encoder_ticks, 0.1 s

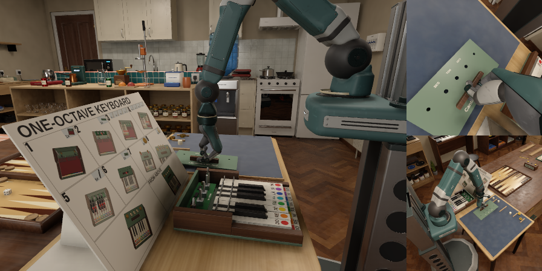R joints -19 41 121 18 -169, 473 119 31, 60 8 -80, -79 -11 -60, 0, tips 44 64 105, 20 47 120, 6 40 64. Torso joints 635. Base. Camera 163 828 341, 37 -89 -28, -93 -38 -1
1833,2513,3420,2258,125,0,44,64,105,20,47,120,6,40,64,635,0,0,2048

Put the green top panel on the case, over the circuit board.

1834,2488,3430,2272,125,0,32,62,109,20,48,120,6,40,64,635,0,0,2048
